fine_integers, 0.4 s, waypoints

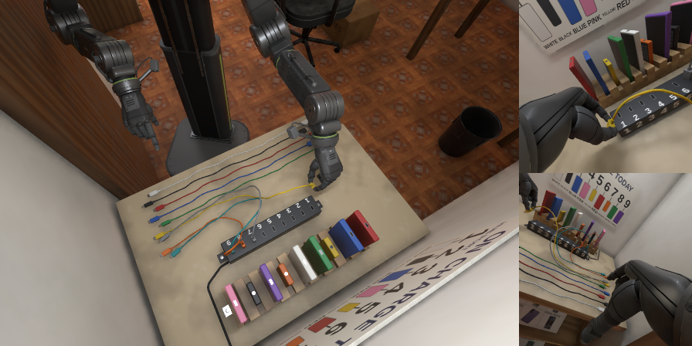R 407 81 142, 18 24 -96, 88 39 26, 60, tips 13 -11 103, 13 88 104, 5 36 63, -9 33 56, -18 33 50. L 461 506 96, 18 -21 -96, -77 -64 0, 4, tips 12 -28 105, 13 -52 106, 6 -37 55, -8 -36 48, -18 -34 44. Base. Camera 763 405 759, -42 -6 -90, -16 99 1
40738,8128,14177,16628,25981,4665,6007,1273,-1062,10321,1268,8759,10430,499,3649,6257,-864,3347,5585,-1797,3292,4985,46056,50631,9618,27204,-12702,3815,389,1237,-2817,10489,1317,-5238,10595,554,-3693,5468,-814,-3594,4850,-1839,-3443,4392,0,0,0

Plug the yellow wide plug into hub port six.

40729,8114,14174,16629,25984,4666,6034,1252,-1034,10330,1255,8906,10417,551,3678,6293,-872,3351,5586,-1768,3301,4979,51647,45714,9958,25074,-11651,8266,0,1337,-3767,10188,1416,-4288,10295,526,-3693,5422,-808,-3506,4837,-1802,-3443,4429,-3,-6,-3
